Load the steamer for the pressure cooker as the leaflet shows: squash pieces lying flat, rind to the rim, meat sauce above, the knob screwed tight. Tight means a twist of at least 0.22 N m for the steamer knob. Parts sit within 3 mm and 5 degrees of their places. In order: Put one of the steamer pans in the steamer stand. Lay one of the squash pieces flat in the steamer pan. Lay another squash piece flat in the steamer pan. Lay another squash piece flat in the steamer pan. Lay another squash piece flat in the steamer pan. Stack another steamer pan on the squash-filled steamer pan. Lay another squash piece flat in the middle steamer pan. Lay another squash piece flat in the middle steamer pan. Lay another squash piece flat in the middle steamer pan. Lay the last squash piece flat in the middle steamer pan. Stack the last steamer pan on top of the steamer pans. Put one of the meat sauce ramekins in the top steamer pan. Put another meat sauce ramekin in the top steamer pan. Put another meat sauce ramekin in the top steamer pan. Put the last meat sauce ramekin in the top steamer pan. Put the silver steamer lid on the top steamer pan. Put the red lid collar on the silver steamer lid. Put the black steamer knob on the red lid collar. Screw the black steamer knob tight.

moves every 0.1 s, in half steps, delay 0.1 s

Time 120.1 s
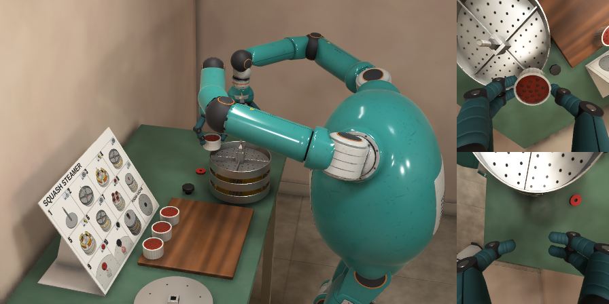C530 R515741714500600500400500492046t500467631i512530630m488530631e580682748 L495730672500600499417500444050t500535645i512467647m488467647e499675597

R503542574t500499500i500500501m500499500 L561502533
R503538556t500501498i500502501m500502501 L539518521
R500534536 L520528512
R498524514m500502500 L509524505
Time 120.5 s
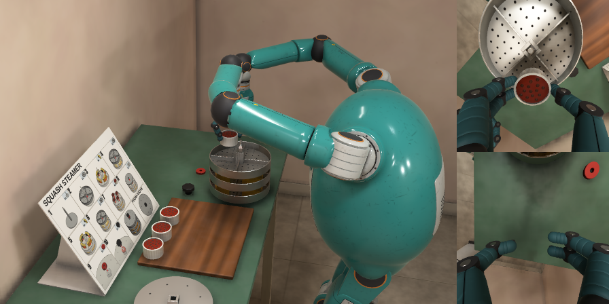C530 R516750729500600500400500493045t500468630i512530631m488530631e587685752 L506732679500600500417500444050t500535645i512467647m488467647e502675604

R500516502 L502514500
hold
L498502500
hold
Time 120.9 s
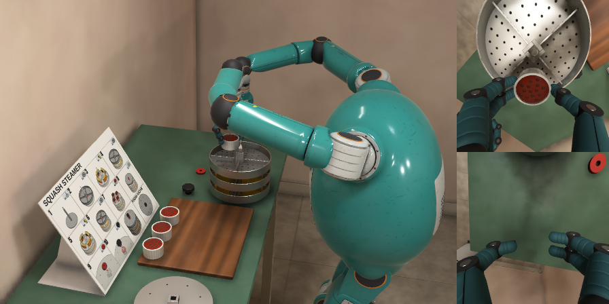C530 R516753730500600500400500492045t500468630i512531631m488531631e587687752 L507735679500600500417500444050t500535645i512467647m488467647e502677604

L500500500
hold
R500500500
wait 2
L502508500
L502518498
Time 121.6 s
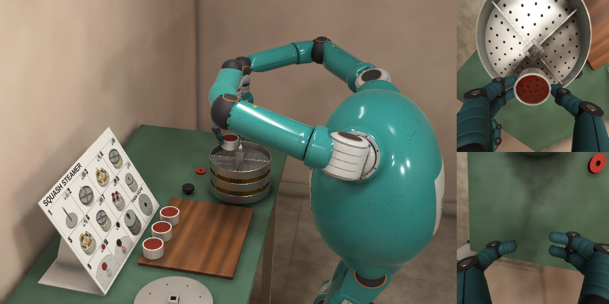C530 R516753730500600500400500492045t500468630i512531631m488531631e587687752 L507735679500600500417500444050t500535645i512467647m488467647e502677604

L504524498
L502524498
L502522500500502500500
L500518500
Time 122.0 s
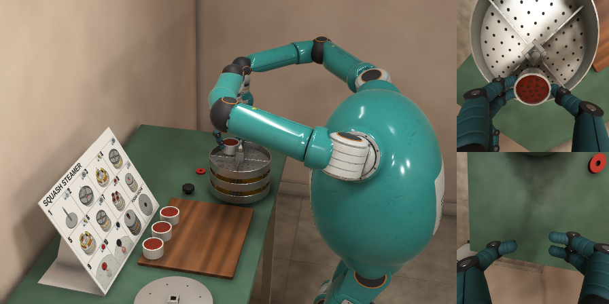C530 R516753730500600500400500492045t500468630i512531631m488531631e587687752 L507740679500600500417500444050t500535645i512467647m488467647e502679604

L500510500
L500506500
hold
hold
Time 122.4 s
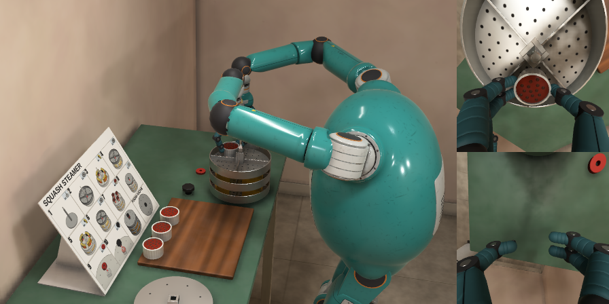C530 R516753730500600500400500492045t500468630i512531631m488531631e587687752 L507742679500600500417500445050t500535645i512467647m488467647e502681604

hold
Lt500493499i500505499m500506499
L500498500t500501500i500501500m500501500
L500496500t500502500i500498500m500498500
L500492500t500502500i500497500m500497500
L500482500t500503500i500496500m500496500
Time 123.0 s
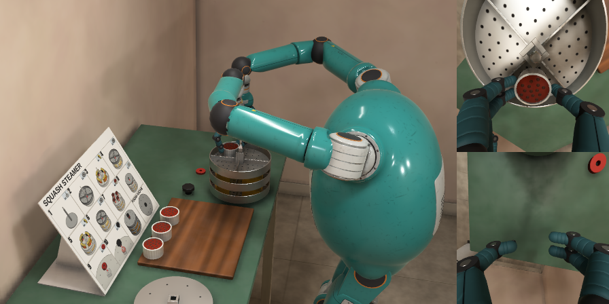C530 R516753730500600500400500492045t500468630i512531631m488531631e587687752 L507742679500600500417500445054t500537646i512466647m488465647e502681604

L500470500t500507500i500492500m500492500
L495458493t500510500i500488500m500489500
L488452483
L469464460500498500500i500494500
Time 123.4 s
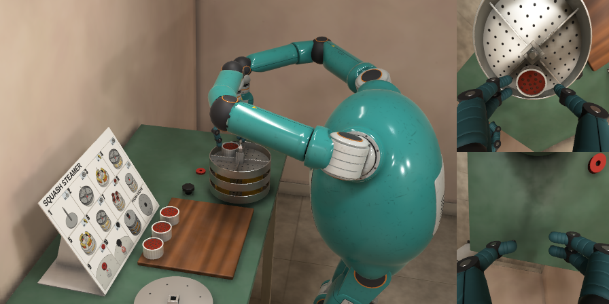C530 R516753730500600500400500492045t500468630i512531631m488531631e587687752 L506735678500600500417500445071t500545646i512457647m488456647e502677604

L454484435i500498500
L439506415498498500500
L430518404498496500500
L425526399500496500500
